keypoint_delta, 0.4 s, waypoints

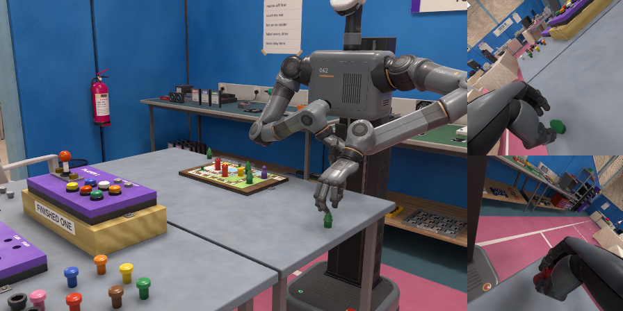R 375 434 1466, 1 100 -1, 96 -2 -29, 17, tips 17 29 123, 25 61 125, 6 63 125, -13 41 65. L 270 444 1162, -2 100 -1, 76 2 65, 34, tips 16 -22 124, 26 -72 125, 6 -72 125, -13 -40 67. Base. Camera 511, 0 25 97, 100 0 0

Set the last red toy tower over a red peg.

R420455511514499496486500505t501512497i500495498m500494498r500500496 L499500502498500494504500501t500500500i500500500m500500500r500500500 B500500500
